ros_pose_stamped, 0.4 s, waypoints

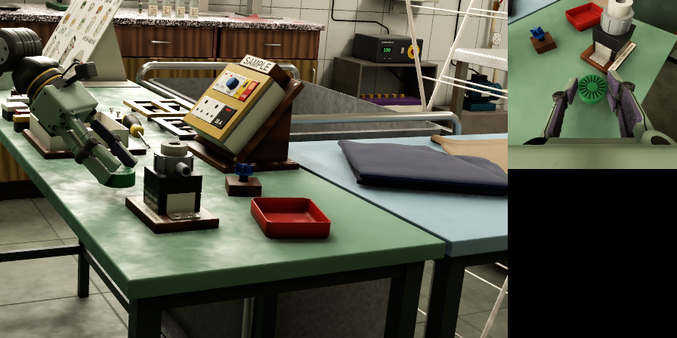R 679 -35 852, 51 -61 -60, -77 -64 0, 49. Base. Camera 317 -1175 1167, 45 86 -25, 89 -45 8
pose: {position: {x: 0.6789, y: -0.0350, z: 0.8515}, orientation: {x: 0.810, y: -0.383, z: 0.403, w: 0.189}}
gripper: {position: 0.0488}
base: {forward: 0.0000, left: 0.0000, turn_left: 0.000}

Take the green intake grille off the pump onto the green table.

pose: {position: {x: 0.6785, y: -0.0340, z: 0.8318}, orientation: {x: 0.810, y: -0.384, z: 0.402, w: 0.187}}
gripper: {position: 0.0409}
